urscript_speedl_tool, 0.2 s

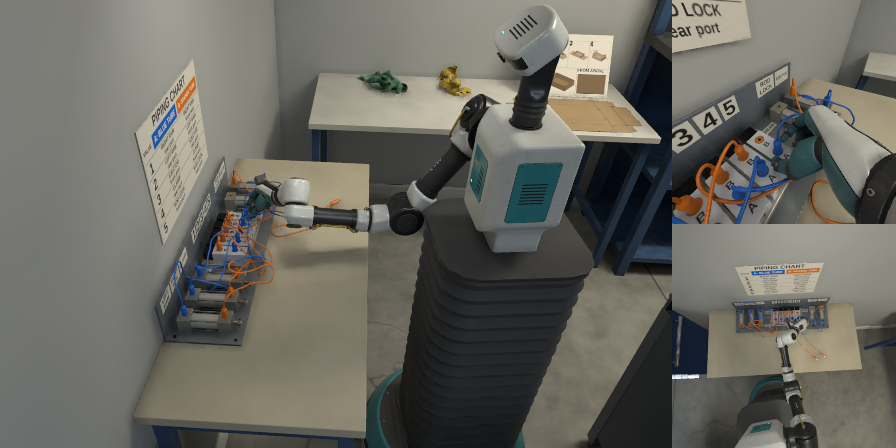R -250 936 1258, -62 79 -6, -22 -10 97, 15, tips 14 25 124, 15 66 125, 6 44 74, -10 40 66, -21 39 60. Base. Camera 1864, 1 61 79, 100 -2 0

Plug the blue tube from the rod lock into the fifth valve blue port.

speedl(in_tool([0.014, 0.007, -0.178, 0.00, -0.03, -0.01]), a=5)
rq_move(210)
set_thumb([0.003, 0.007, 0.000])
set_index([0.000, 0.000, 0.000])
set_middle([0.000, 0.000, 0.000])
set_ring([0.000, 0.000, 0.000])
set_little([0.000, 0.000, 0.000])
set_base([0.000, 0.000, 0.00])
